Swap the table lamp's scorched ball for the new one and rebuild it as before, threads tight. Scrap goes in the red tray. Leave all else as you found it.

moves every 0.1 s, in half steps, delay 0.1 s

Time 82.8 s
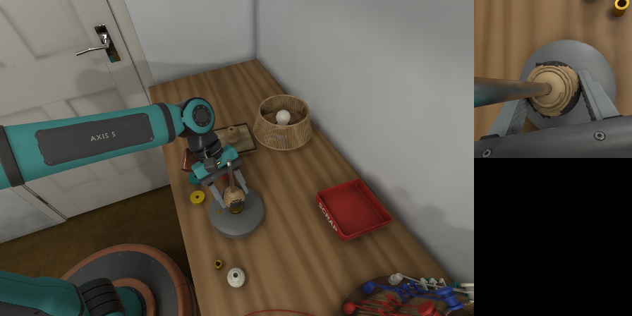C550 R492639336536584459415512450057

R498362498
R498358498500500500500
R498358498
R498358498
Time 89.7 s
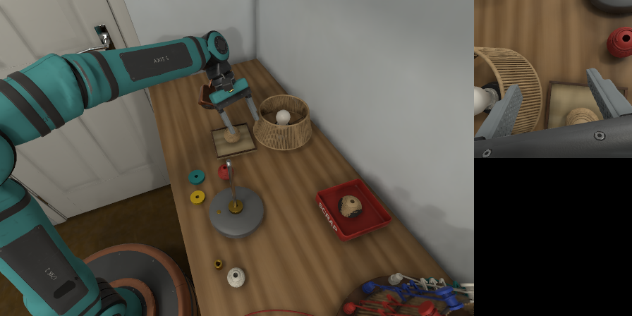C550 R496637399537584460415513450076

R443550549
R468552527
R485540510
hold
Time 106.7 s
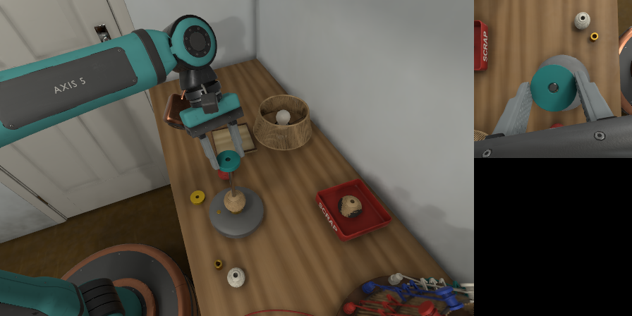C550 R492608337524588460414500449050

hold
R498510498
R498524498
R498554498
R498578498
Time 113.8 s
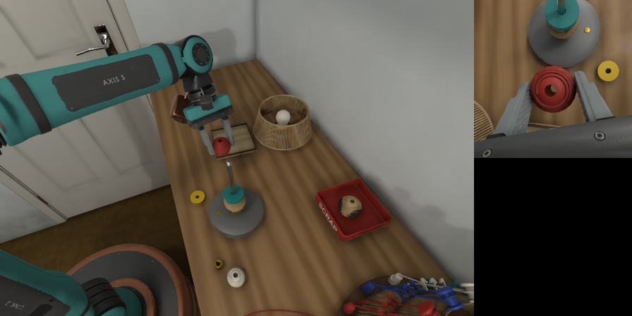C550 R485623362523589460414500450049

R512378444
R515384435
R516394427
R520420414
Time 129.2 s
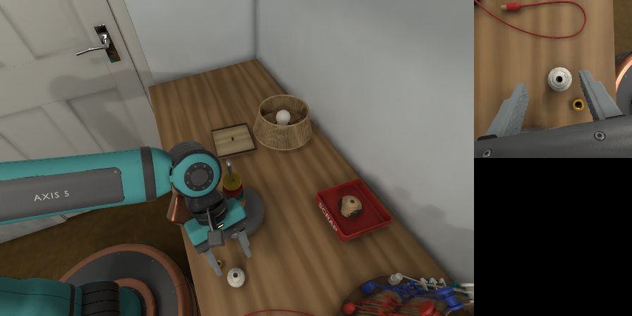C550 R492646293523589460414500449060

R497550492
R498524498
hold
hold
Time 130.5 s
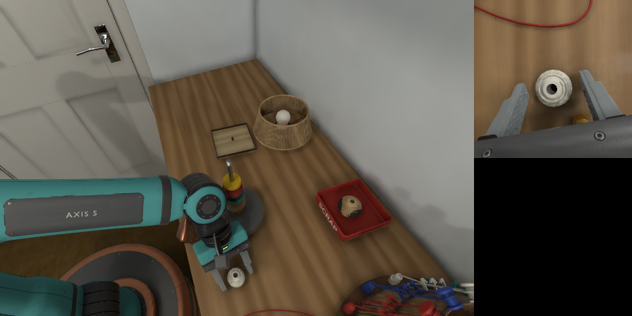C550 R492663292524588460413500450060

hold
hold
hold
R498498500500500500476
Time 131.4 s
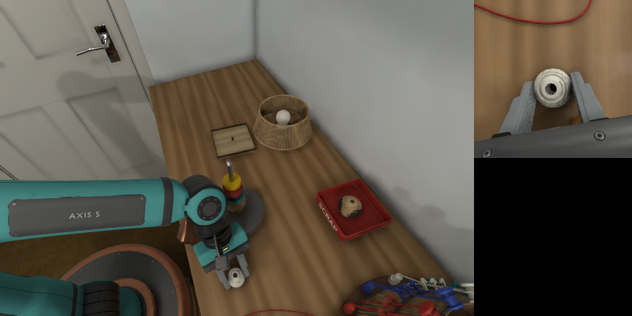C550 R492664292524588460414500450041

R500448500
R498416502
R497388508
R498372516
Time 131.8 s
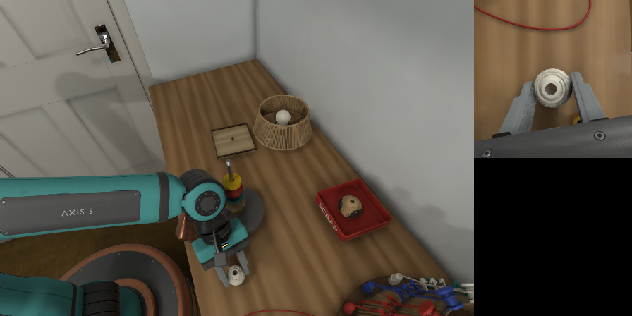C550 R492652293524588460414500450041

R499368533
R499372549
R499376563
R498380571
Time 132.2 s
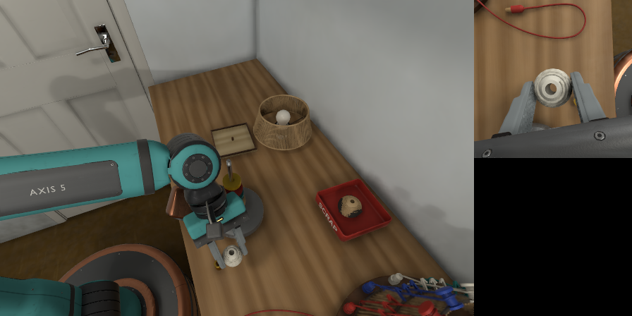C550 R492633299524588460414500450041

R499380573
R499382575
R498386579
R499394587
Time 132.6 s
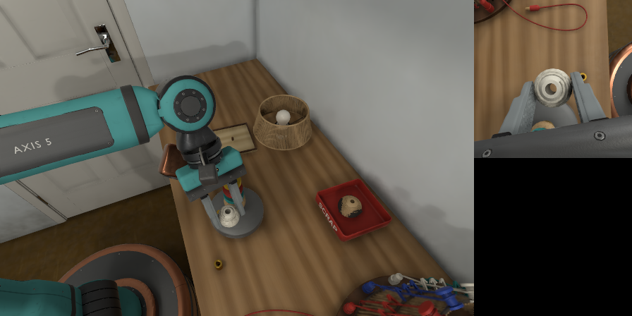C550 R492612311524588460414500450041

R498412597
R499438605
R500472597
R499504577
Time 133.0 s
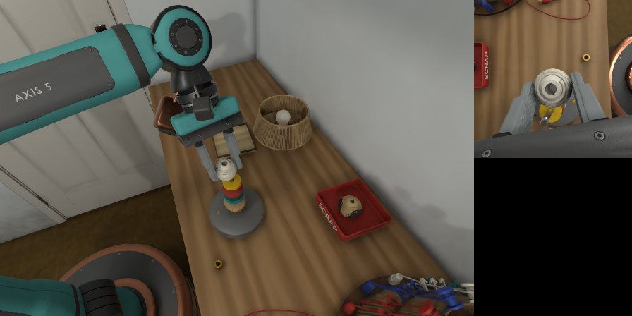C550 R492598330524588459414500450041

R499524549
R498534527
R499530510
hold
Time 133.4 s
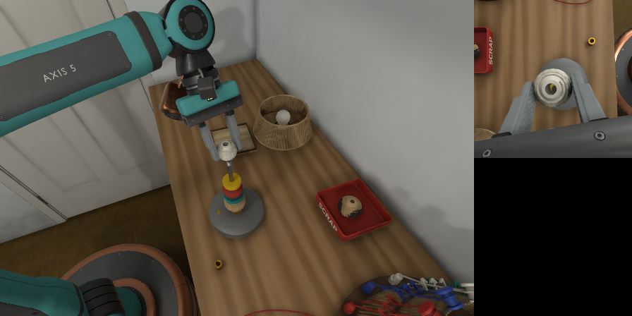C550 R492602336524588459413500450041

R498506498
hold
hold
hold
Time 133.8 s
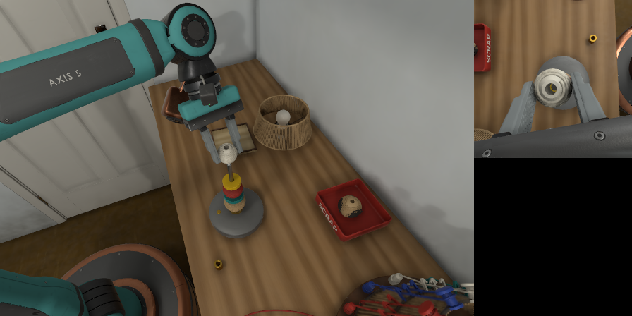C550 R492604336524588460414500450041

hold
R498502500
R498508500
R498512500500498500500
R498512500
R498510498
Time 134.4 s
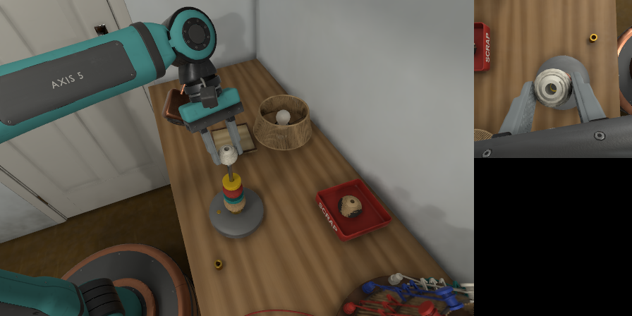C550 R492606337524588460414500449041

R498506498
hold
hold
hold
R498510498
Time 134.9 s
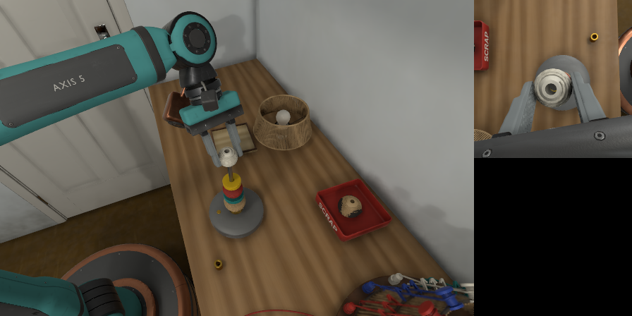C550 R492607337524588460414500449041

R498528498
R498552498
R498570500
R498566500
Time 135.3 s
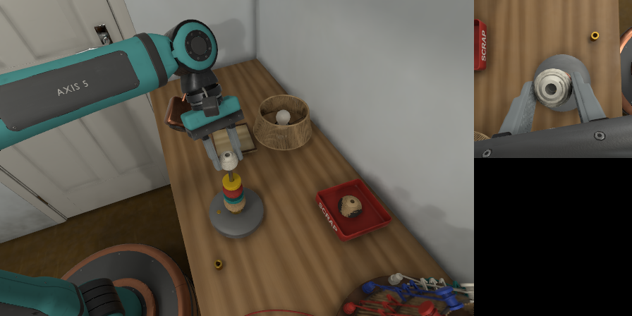C550 R492615337524588459414500449041

R498552500
R498536498
R498524498
R498514498
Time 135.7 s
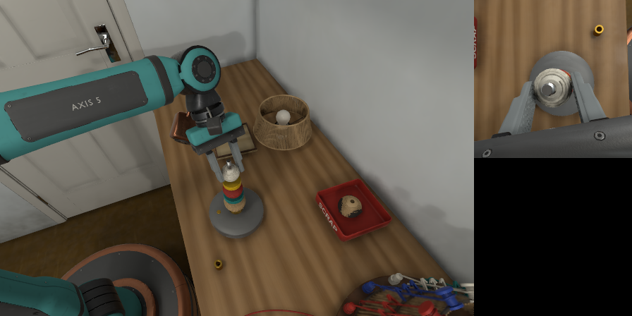C550 R492623337524588460414500449041

hold
hold
hold
R500498500500500500514
hold
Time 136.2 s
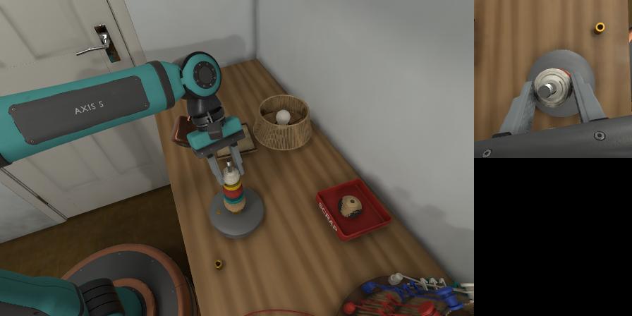C550 R492623337524588460414500449041

hold
R498498498
R496490501
R494478503
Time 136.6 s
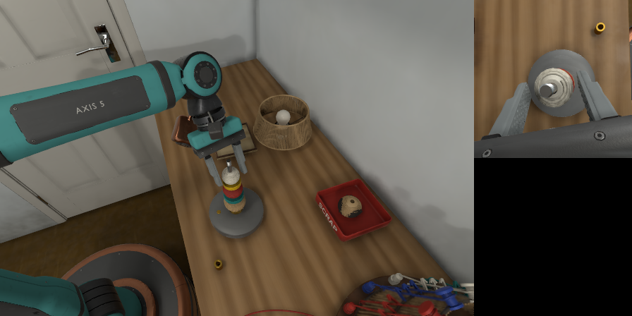C550 R492623337524588460414500449055

R490456512
R485434522
R483426523
R486438512
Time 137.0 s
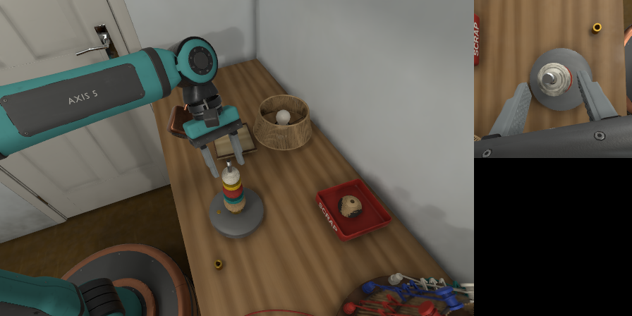C550 R490613340524588460414500449055

R498464486
R511494454
R523522422
R526542399
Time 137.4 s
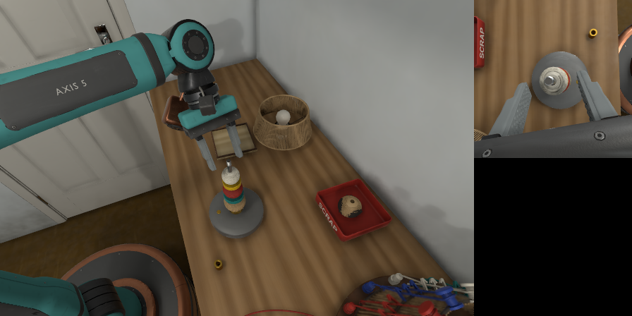C550 R492612332524588460414500449055

R516558390
R500572393
R479584402
R461594415
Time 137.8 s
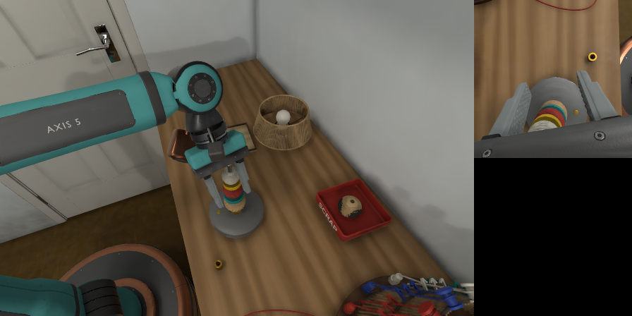C550 R492625315524588460414500449055

R448600425
R443604430
R449606439
R458608452
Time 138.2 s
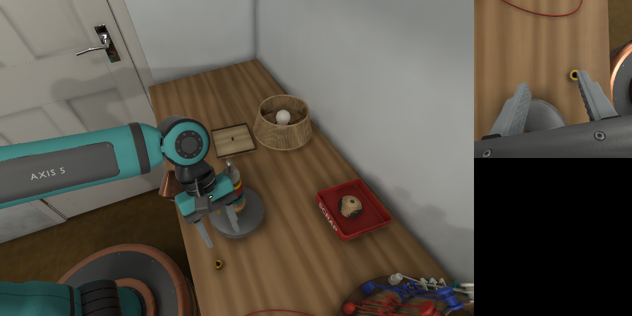C550 R484641304524588460414500449055

R471598468
R484576484
R491546493
hold
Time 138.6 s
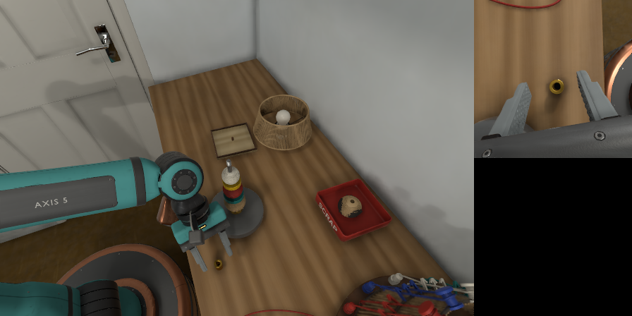C550 R481655300524588459414500449055

hold
R498500500
hold
hold
hold
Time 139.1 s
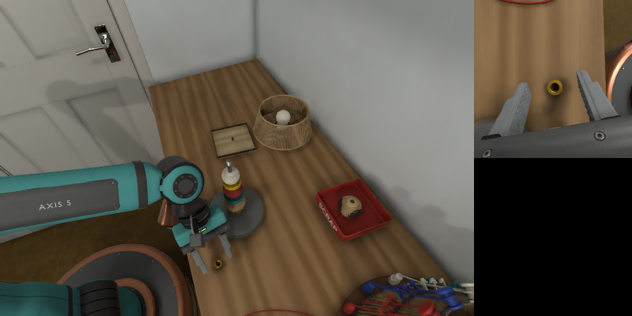C550 R481657300524588460414500449055

R498512498500500500483
R498528498
R498540500
R498542500
R498530500
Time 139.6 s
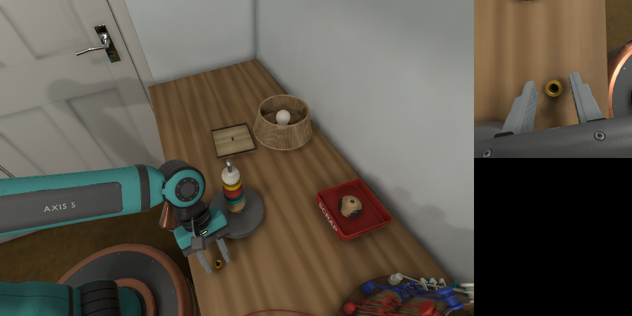C550 R481661300524588460414500449038

hold
hold
hold
hold
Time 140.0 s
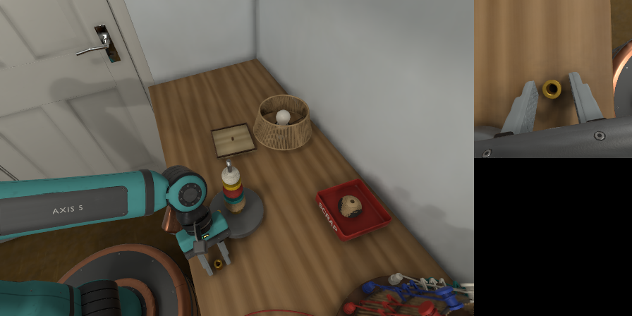C550 R481664300524588460414500449038

R498498500500502500476
hold
hold
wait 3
R498490500
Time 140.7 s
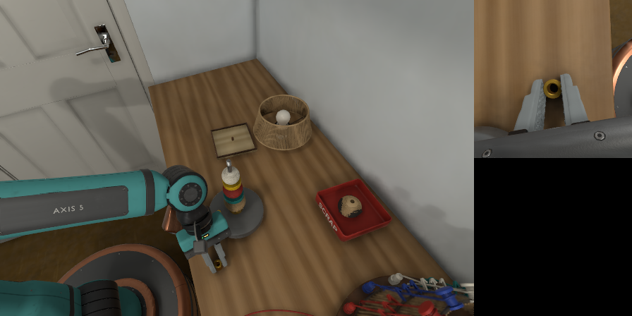C550 R481664300523588459414500450019

R498478500
R498452500
R498422500
R501394504
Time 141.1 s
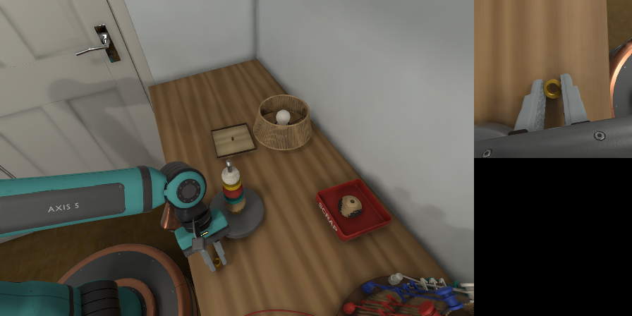C550 R481658300523588460414500450019

R502378512
R505372523
R510374537
R515376548
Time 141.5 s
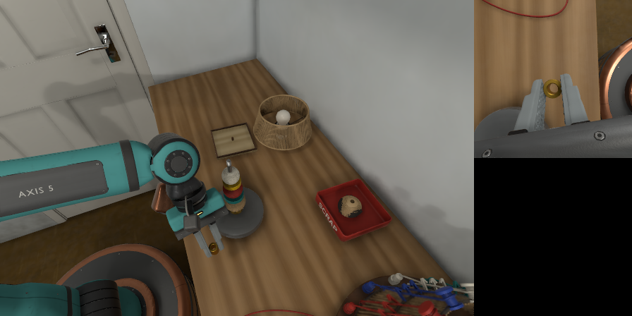C550 R482637304523588460414500450019

R516380556
R517382562
R517382562
R520386566
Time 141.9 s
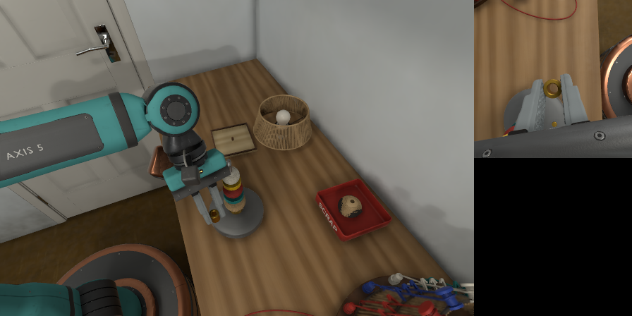C550 R485614315523588460414500450019

R520390570
R524406577
R525430587
R524466583
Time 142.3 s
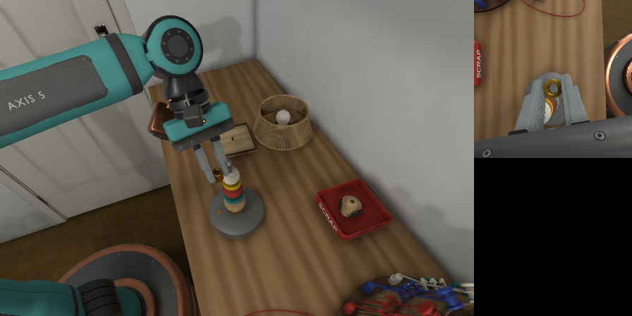C550 R489600327523588460413500450019

R520500568
R513522545
R505530521
R501528508
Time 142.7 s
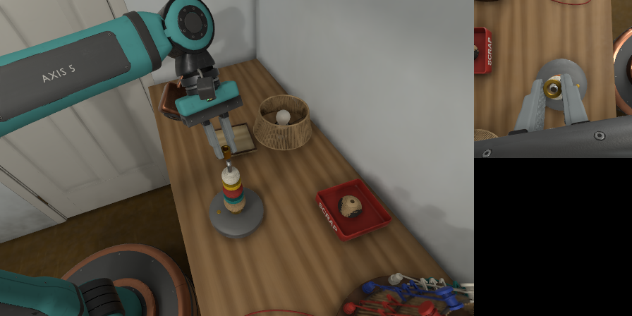C550 R492603336523588459413500450019

hold
hold
hold
hold
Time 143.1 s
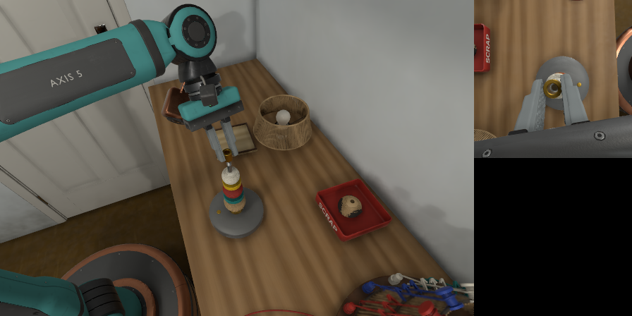C550 R492604336523588459413500450019

hold
R498504500
R498508500
R498512500
R498512498
R498510498
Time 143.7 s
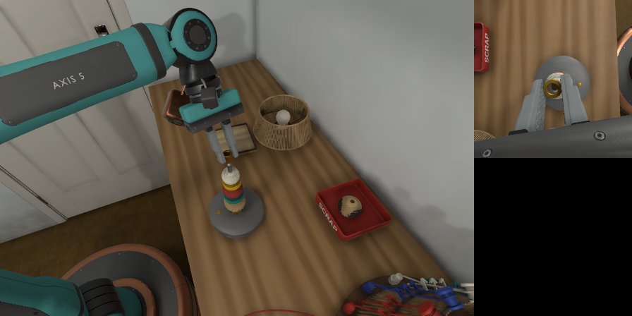C550 R492606337523588459413500450019

hold
hold
hold
R498510498
R498520498
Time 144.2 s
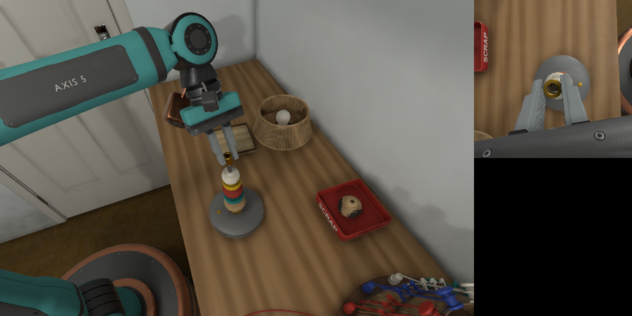C550 R492608336523588459413500450019

R498530498
R498530498
R498528498
R498522498
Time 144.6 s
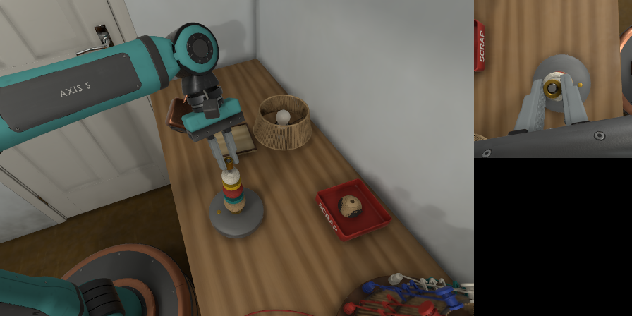C550 R492612336523588459413500450019

hold
hold
hold
hold
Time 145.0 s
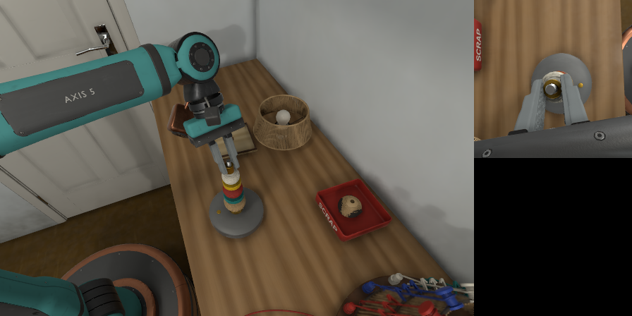C550 R492615336523588459413500450019

R498498500500500498540
R498498500500500498540
R498498500500500500540
R500498498500500500526
hold
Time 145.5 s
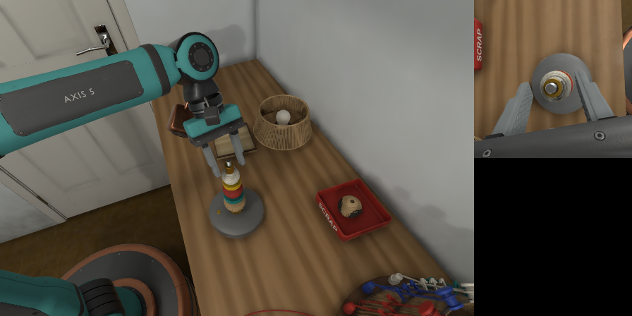C550 R492615337524588459413500450059

hold
R498498498
hold
R496490501
R495476505
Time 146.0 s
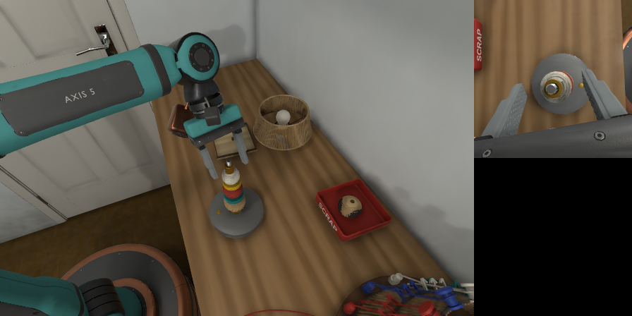C550 R492615337524588459413500450066

R490452514
R484426527
R487424538502502502500
R503442550506504501500
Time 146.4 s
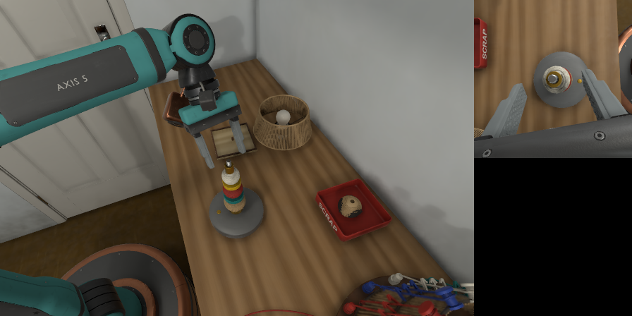C550 R490605340524588459413500450066

R531476560511508504500
R563506570513514506500
R584526579517518508500
R597536585519520507500
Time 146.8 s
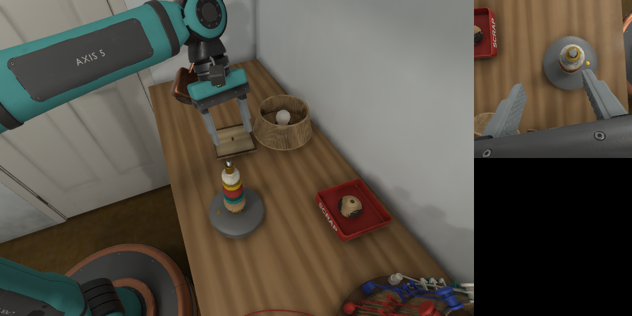C550 R501604354517592465409501458066

R596540591522520509500
R591540596522520509500
R584542603522520509500
R575542610523520507500
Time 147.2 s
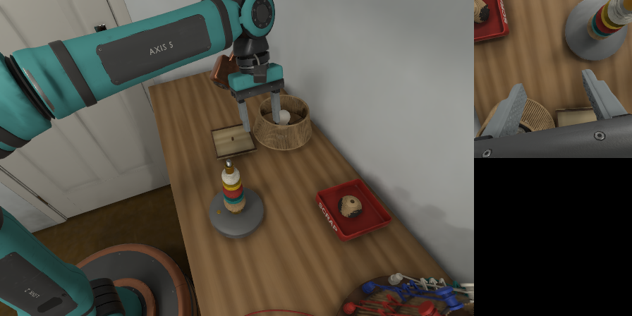C550 R516612371508597476405500469066

R566542618523520505500
R555540625525520502500
R548540630525520502500
R540540632525520504500
